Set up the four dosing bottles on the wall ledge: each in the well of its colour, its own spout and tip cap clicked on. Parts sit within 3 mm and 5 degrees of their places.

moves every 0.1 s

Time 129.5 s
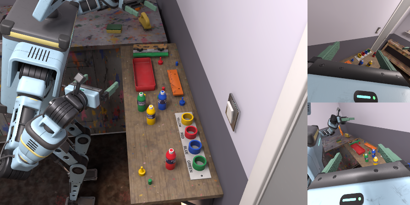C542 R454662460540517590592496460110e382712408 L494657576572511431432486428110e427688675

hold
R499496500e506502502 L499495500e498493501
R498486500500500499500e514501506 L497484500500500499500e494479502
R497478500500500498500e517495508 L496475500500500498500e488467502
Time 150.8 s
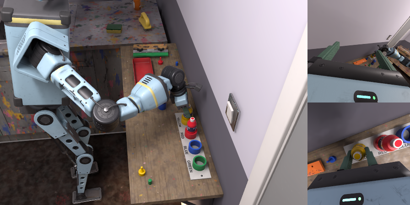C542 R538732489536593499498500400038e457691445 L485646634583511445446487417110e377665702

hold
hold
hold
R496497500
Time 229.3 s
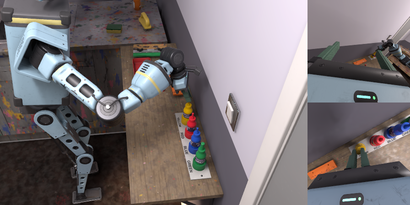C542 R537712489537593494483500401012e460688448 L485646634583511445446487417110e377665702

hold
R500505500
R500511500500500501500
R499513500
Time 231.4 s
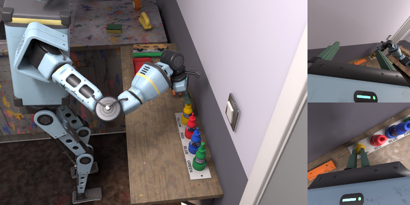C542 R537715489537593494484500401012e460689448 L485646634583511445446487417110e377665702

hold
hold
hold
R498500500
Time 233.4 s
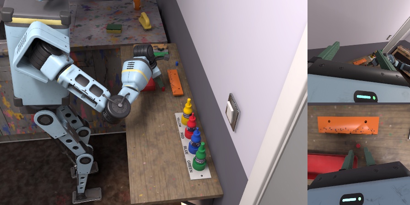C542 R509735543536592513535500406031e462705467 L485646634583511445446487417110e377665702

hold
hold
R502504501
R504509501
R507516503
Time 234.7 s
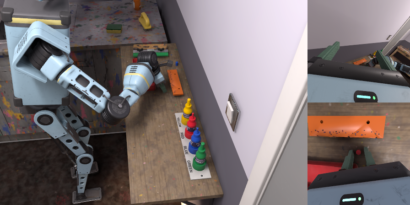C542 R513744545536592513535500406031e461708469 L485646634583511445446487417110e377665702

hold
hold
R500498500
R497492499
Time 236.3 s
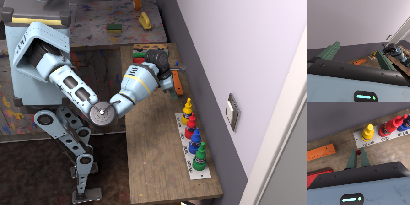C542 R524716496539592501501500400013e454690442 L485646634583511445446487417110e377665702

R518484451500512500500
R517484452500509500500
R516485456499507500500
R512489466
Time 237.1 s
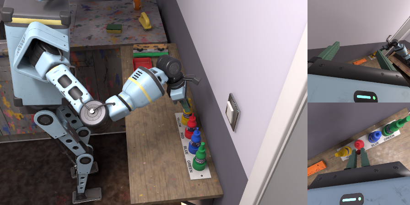C542 R534707469539592494486500401013e450683435 L485646634583511445446487417110e377665702

hold
R504500500
R509501500
R512502500
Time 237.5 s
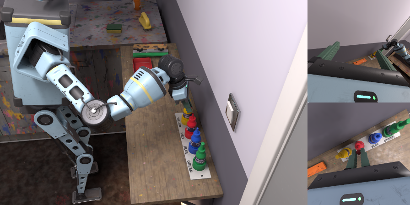C542 R536708469538592494486500401013e452683436 L485646634583511445446487417110e377665702

R512502500
R508503500
R504505500
R501505500
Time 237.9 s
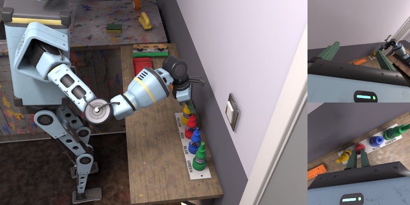C542 R539709469539592494486500401013e454684438 L485646634583511445446487417110e377665702

R500505500
R500505500
R500506500
hold
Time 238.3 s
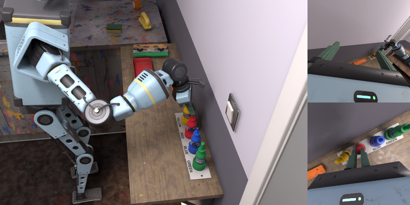C542 R539712469538592494486500401013e453684438 L485646634583511445446487417110e377665702

hold
hold
R500505500
R500511500
R499514500501500501500
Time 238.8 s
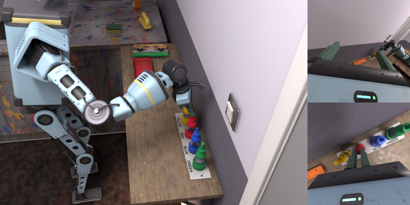C542 R539714469539592494486500401013e453685438 L485646634583511445446487417110e377665702

R499513500501500502500
R499516500500500503500
R499519500500500504500
R499519500
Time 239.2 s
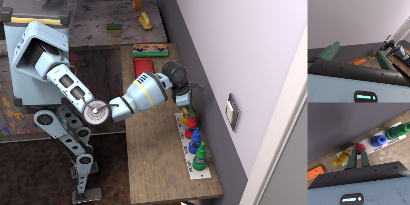C542 R539714469539592495485501401013e452686438 L485646634583511445446486417110e377665702

R499518500
R499511499499500503500
R499503499499500502500
R500498499500500501500
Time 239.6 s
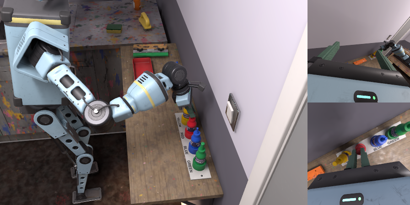C542 R539715469539592494485500401013e453686438 L485647634583511445446486417110e377665702

R500495500500500500500
R500494500
hold
hold
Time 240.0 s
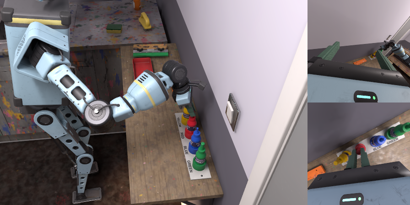C542 R539713469539592494485500401013e453685438 L485646634583511445446487417110e377665702

hold
R500503500
R499506500
R499505500
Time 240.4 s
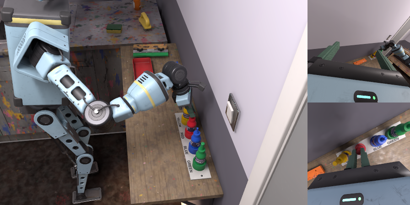C542 R539715469539592494485500401013e453685438 L485646634583511445446487417110e377665702

R500502500500500500515
R500501500
hold
R500501500
R499501500
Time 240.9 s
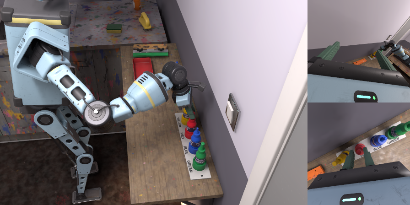C542 R539715469539592494485500401028e452686438 L485646634583511445446487417110e377665702

R492499502
R483498505
R474498516
R469499530500499500504
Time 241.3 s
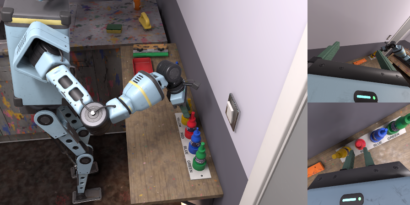C542 R534714471539592494485500401028e449685435 L485646634583511445446487417110e377665702

R474501543
R484504551500498499500
R493505555500496498500
R498506555500496498500
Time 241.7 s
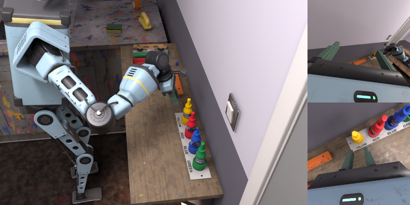C542 R525715493541591496489500401032e454690441 L485646634583511445446487417110e377665702

R499507555500496499500
R500507555500495498500
R500507556500495498500
R500508555500496498500
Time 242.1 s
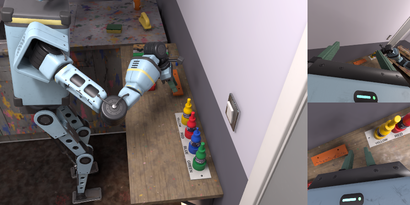C542 R525718518543590498495500400032e463696457 L485646634583511445446487417110e377665702

R500507555501496498500e517501536
R500507555501495498500e517495534
R500506555500495497500
R500508555500495498500
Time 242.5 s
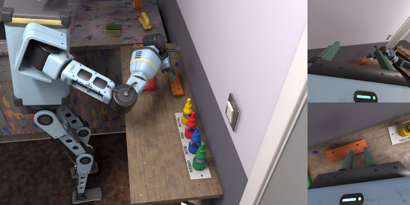C542 R525722542546589501502500400032e470696474 L485646634583511445446487417110e377665702

R500507555500496498500e511496541
R500507555500496498500e510491540
R500506555501495497500e506493542
R500507555501495498500
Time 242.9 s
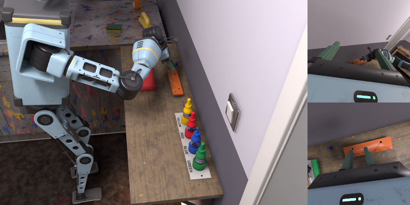C542 R525725566548587504509500400032e475694493 L485646634583511445446487417110e377665702

R500508555500496498500
R500510554500496498500
R501513552501497498500
R503515547501498499500e493493544
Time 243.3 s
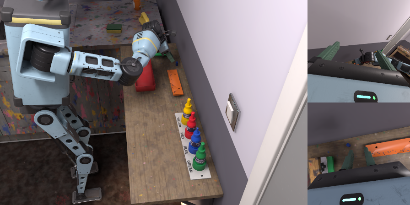C542 R526729590550586507514500401032e473692514 L485646634583511445446487417110e377665702

R505516531e495491531
R506515515e496495516
R504509504
hold
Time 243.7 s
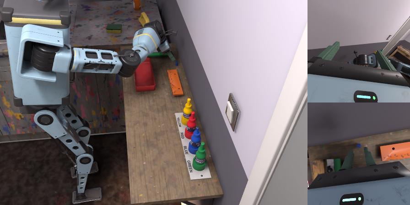C542 R528735599550586508515500401032e471690523 L485646634583511445446487417110e377665702

hold
R500500500
R501501500
R503504500
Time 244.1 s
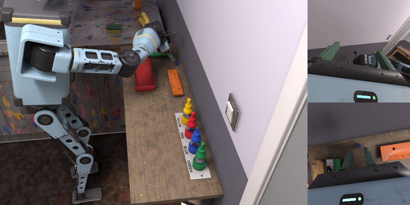C542 R528735599550586508515501401032e471690523 L485646634583511445446487417110e377665702

R505508500
R509515501
R512519501
R511516501500500499500
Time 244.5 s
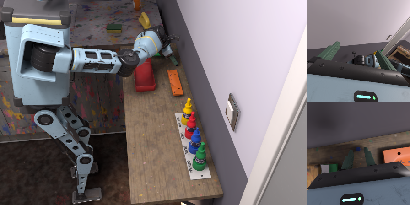C542 R532742599550586508515500401032e470691526 L485646634583511445446487417110e377665702

R507510501
R503505501
hold
hold
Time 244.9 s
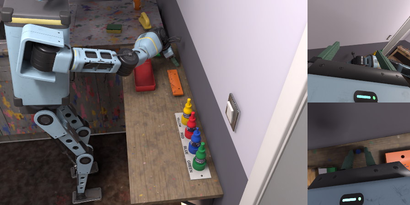C542 R534744599551586508515500401032e469691527 L485646634583511445446487417110e377665702

R500500500500500500468
hold
hold
hold
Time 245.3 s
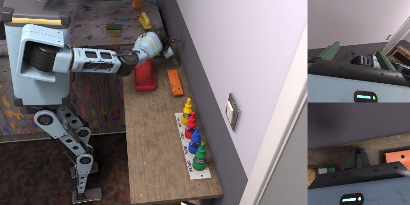C542 R534744599551586508515500401013e469691527 L485646634583511445446487417110e377665702

R500499500
R497492499
R494483496
R492471487
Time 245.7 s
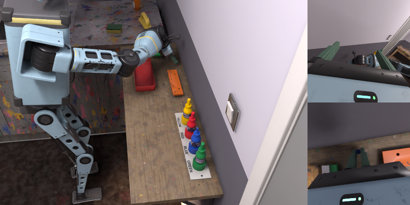C542 R532740599551586508515500401013e470691525 L485646634583511445446487417110e377665702

R491463477
R493462466
R496465459499502501500
R499468455499504501500
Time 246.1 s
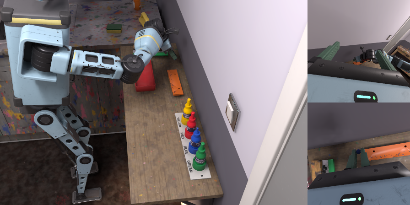C542 R529722583551586507513500401013e476687509 L485646634583511445446487417110e377665702

R500470453500505501500
R501474450500505501500
R501477448500505500500
R501480447499505500500
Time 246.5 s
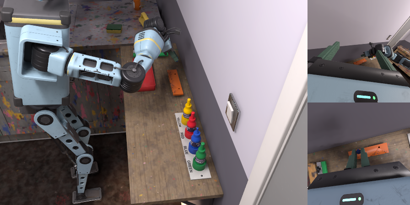C542 R529712564552586504507501400013e478684491 L485646634583511445446487417110e377665702

R502483446499505501500
R502487445500505501500
R501491445500506500500
R501495445500506500500
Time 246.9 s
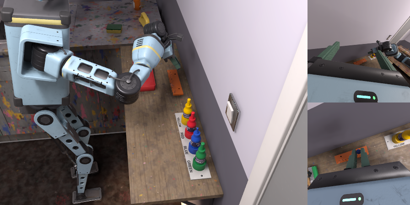C542 R529706537552586499498500400013e475682472 L485646634583511445446487417110e377665702

R501498445500505501500
R502500444500505500500
R502500444500505500500
R501500444499505500500
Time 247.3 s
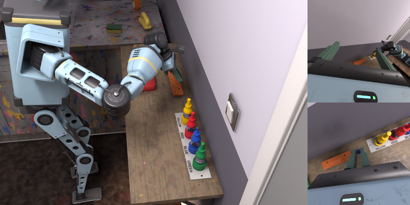C542 R530706513551586495490500400013e466681453 L485646634583511445446487417110e377665702

R501500444499505500500
R501501444500505501500
R501500445500505501500
R501500444500505500500
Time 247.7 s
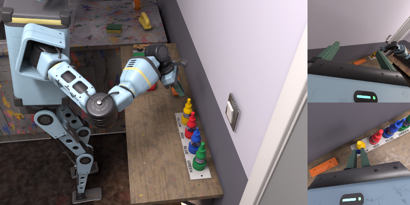C542 R530706491550586492484500401013e455678438 L485646634583511445446487417110e377665702

R501500444500505500500
R502500444500505500500
R504501445500505500500
R507502447
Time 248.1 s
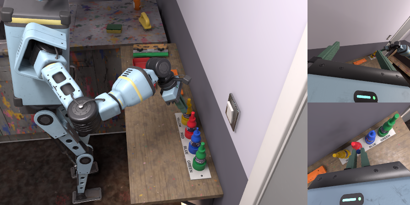C542 R530706467550586488477500403013e443673427 L485646634583511445446487417110e377665702

R510502451
R513502466500501500500
R513503482
R509502494
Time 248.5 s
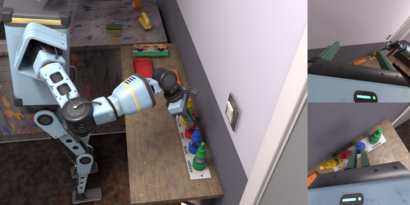C542 R536707451549586488475500403013e440672425 L485646634583511445446487417110e377665702

hold
R500500500
hold
hold
hold
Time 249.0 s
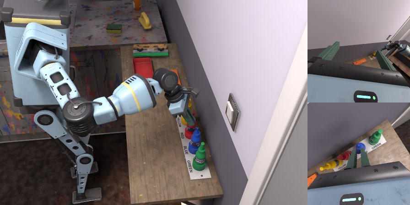C542 R536707451550586488475500403013e440672425 L485646634583511445446487417110e377665702

R505500499
R509500497
R511501497
R510502497
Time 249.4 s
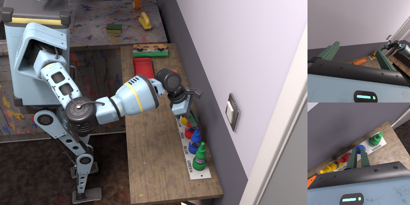C542 R539707450549586488475500403013e442673427 L485646634583511445446487417110e377665702

R507503498
R504504499
R501505499
R500505500
